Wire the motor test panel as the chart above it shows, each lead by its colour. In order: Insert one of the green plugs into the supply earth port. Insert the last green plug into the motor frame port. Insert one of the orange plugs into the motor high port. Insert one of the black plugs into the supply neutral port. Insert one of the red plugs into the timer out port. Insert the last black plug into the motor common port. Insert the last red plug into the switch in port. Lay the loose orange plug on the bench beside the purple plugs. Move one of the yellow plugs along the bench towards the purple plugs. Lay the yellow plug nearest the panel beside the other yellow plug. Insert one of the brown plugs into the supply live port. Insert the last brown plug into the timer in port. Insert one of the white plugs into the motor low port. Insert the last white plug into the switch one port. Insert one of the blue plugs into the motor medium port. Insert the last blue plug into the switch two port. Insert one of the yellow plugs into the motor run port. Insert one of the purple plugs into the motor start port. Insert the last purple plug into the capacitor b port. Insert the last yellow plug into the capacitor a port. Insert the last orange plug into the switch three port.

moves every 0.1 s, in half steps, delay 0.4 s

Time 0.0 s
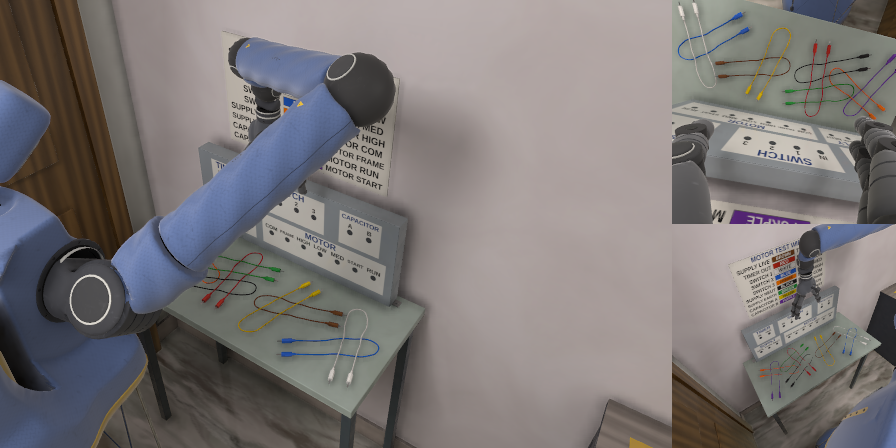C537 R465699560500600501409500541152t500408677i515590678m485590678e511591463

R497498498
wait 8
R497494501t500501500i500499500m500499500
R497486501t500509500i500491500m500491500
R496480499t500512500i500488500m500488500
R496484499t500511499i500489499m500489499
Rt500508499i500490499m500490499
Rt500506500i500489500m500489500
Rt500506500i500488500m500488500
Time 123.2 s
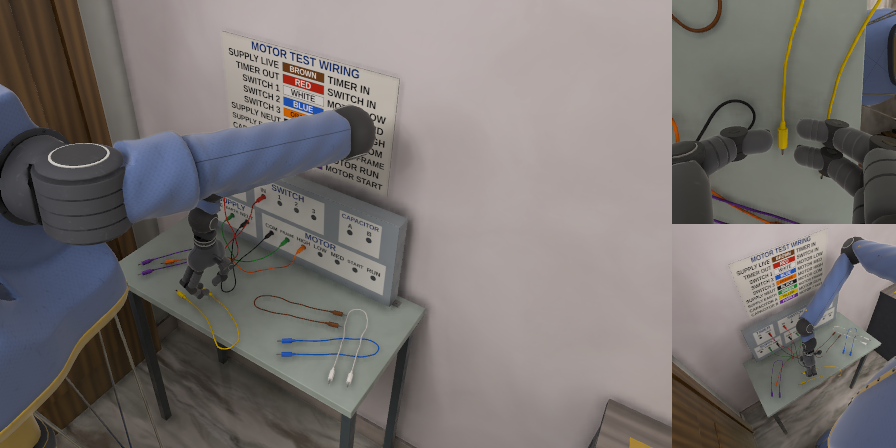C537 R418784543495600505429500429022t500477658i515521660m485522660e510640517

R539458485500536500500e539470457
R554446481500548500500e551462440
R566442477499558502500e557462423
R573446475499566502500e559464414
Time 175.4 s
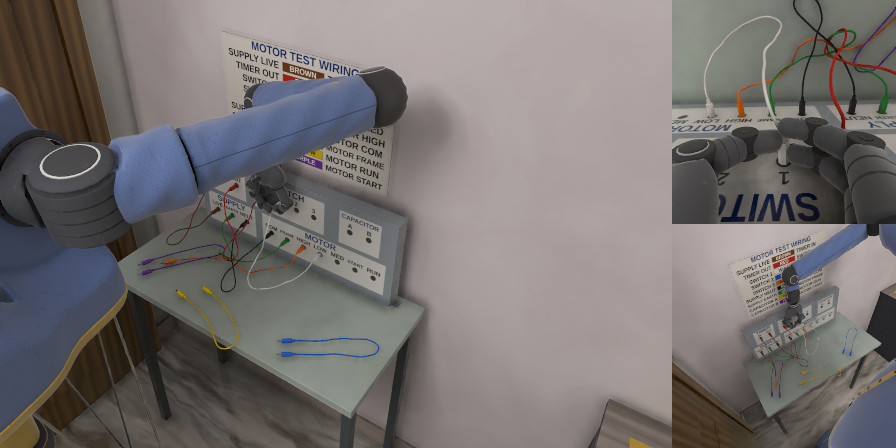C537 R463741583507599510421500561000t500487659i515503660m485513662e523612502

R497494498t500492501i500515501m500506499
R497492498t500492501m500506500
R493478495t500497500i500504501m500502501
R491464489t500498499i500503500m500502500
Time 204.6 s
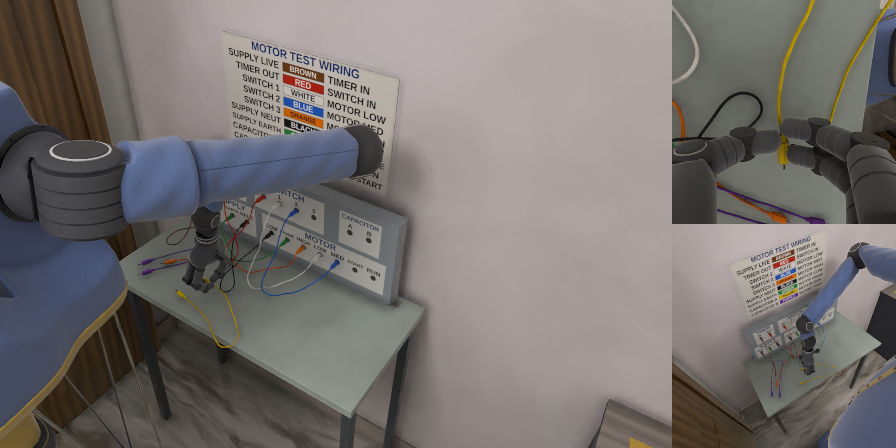C537 R417783545493600506433500425002t500486659i515505660m485514661e515647510

R539436468500522500500i500492495
R558432457500528500500t500511494e556450425
R574440449500532500500i500491495m500489494e563450405
R588456446500536500500t500512493e566462383
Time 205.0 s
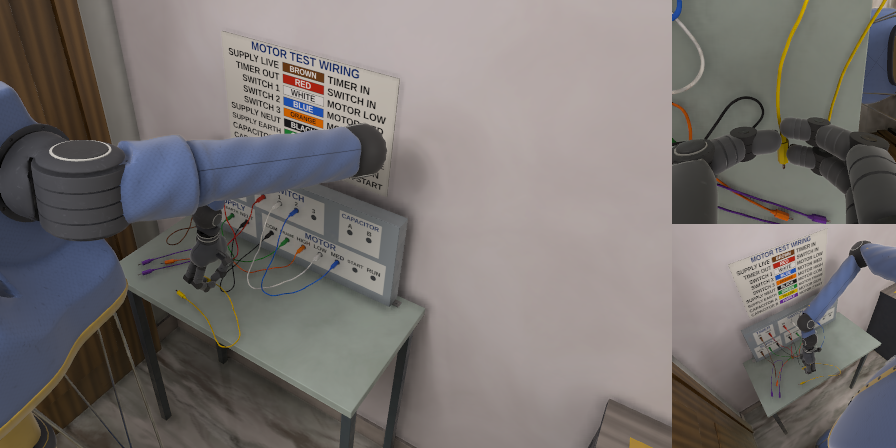C537 R420779543493600507430500429001t500486659i515505660m485514661e519644505

R593476445500538500500m500488494e561474372
R597490443500538500500t500513492i500490494
R599496444500536500500
R599500444501536498500t500514492m500487493e538492356
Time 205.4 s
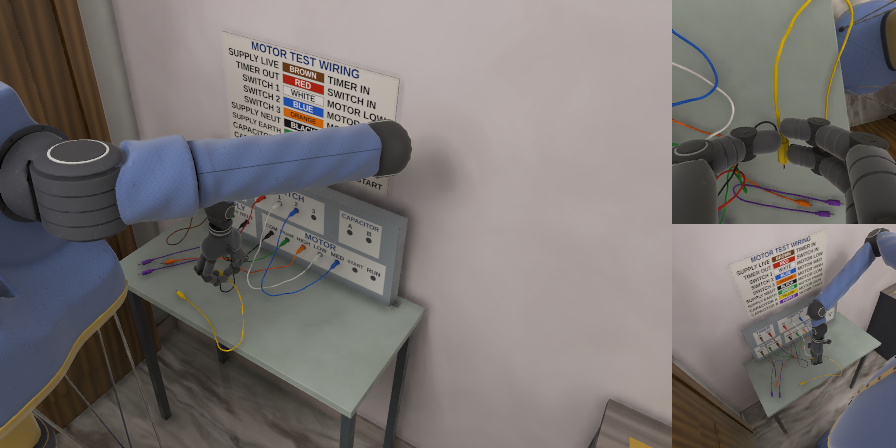C537 R435765534494599509415500447001t500486659i515505660m485514661e532634485

R599500444501536498500t500514491i500489493e527486361
R599500444501536498500t500515491m500486492e520486361
R599500447501538498500e513492361
R601500448501538498500e505492365
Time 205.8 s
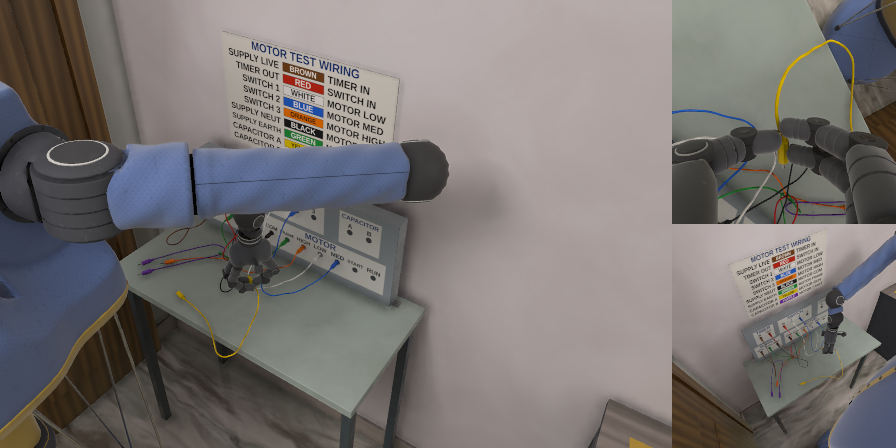C537 R458764521496599511404499473001t500486659i515505660m485514661e543631455

R602500453501538498500e499486381
R605502477500542500500
R608502506500546500500
R602502538499544497500t500516490i500488493m500485492
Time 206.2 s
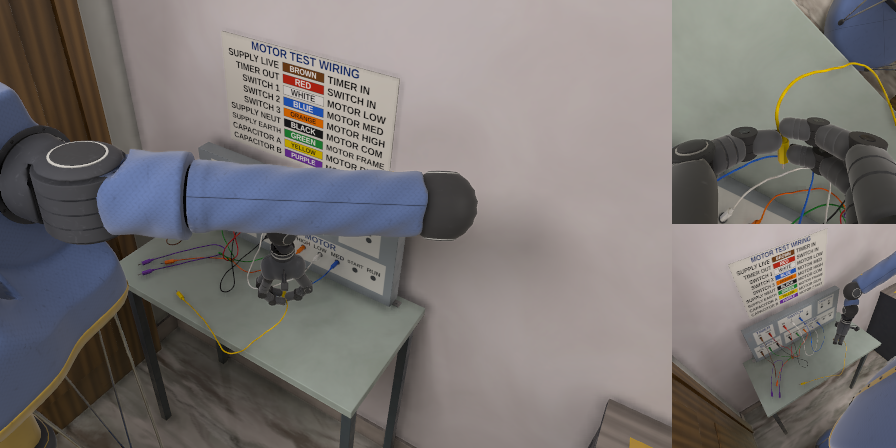C537 R481764510500599513400500502000t500486659i515504660m485514661e547628425

R591504562499542497500t500515490
R579506573499540497500t500517489i500487492m500484491e505498557
R571508573499534497500t500519488i500485491m500482490e504500561
R556512563501522498500t500519487i500485490e499508558
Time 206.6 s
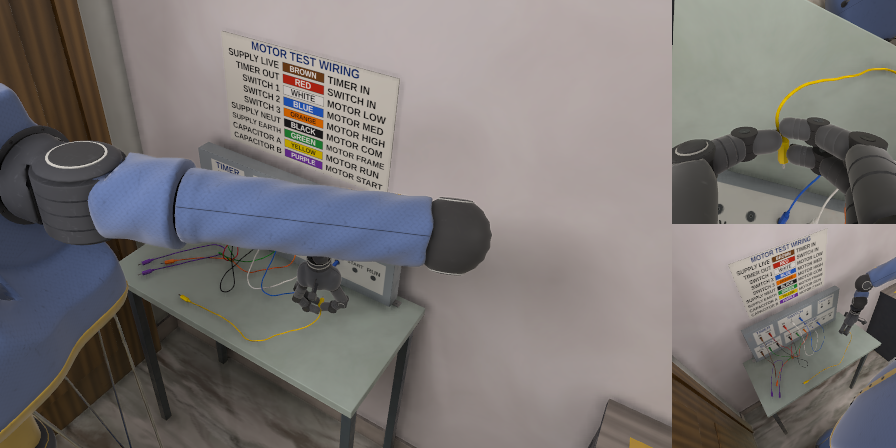C537 R505765507504599513406499534000t500486659i515504660m485514661e546627414

R539516549501512498500t500520486i500485490m500481489e499510548
R527518535501506498500i500484490e500508536
R515516527t500519487i500485490
R505508513t500520486
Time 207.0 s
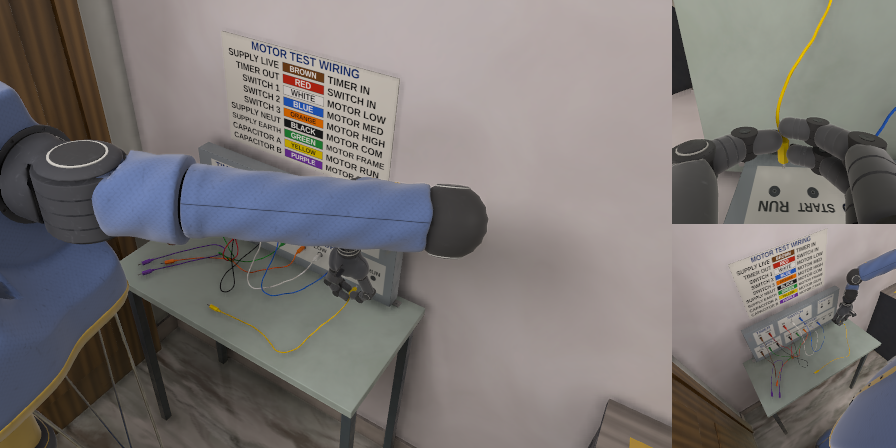C537 R523768523508599511419500559000t500487659i515504660m485514661e547627427

hold
Rt500516489i500488492m500484491
Rt500515490m500485492
hold
